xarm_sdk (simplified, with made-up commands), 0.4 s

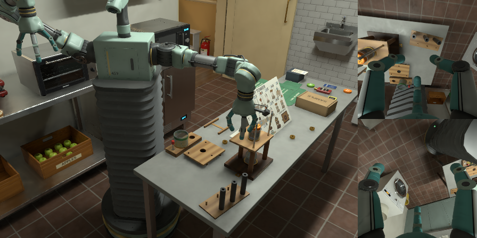R 364 -267 606, 0 0 -100, 0 100 0, 142, tips 0 -82 147, 71 41 147, -71 41 147. L 455 574 341, 0 0 -100, 100 -1 0, 60, tips 0 38 146, 33 -19 147, -33 -19 146. Base. Camera 1499 445 1001, -86 -10 -51, -11 99 -1
right.set_servo_cartesian([364.4, -267.1, 606.4, 179.9, 0.0, -180.0])
right.set_gripper_position(850)
right.move_thumb(0.0, -81.8, 146.7)
right.move_index(70.7, 40.8, 146.7)
right.move_middle(-70.7, 40.8, 146.7)
left.set_servo_cartesian([454.7, 573.7, 340.6, 179.9, -0.1, 89.5])
left.set_gripper_position(361)
left.move_thumb(0.0, 38.0, 146.4)
left.move_index(33.1, -19.0, 146.6)
left.move_middle(-33.3, -19.0, 146.4)
base.move(0.0, 0.0, 0.0)

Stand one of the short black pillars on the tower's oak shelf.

right.set_servo_cartesian([364.0, -266.6, 606.6, 179.9, -0.1, -180.0])
left.set_servo_cartesian([455.2, 574.0, 341.0, 179.6, 0.3, 89.5])
left.set_gripper_position(363)
left.move_thumb(0.0, 37.9, 146.3)
left.move_index(33.2, -19.1, 146.6)
left.move_middle(-33.5, -19.1, 146.4)
base.move(-20.9, 29.1, -11.4)
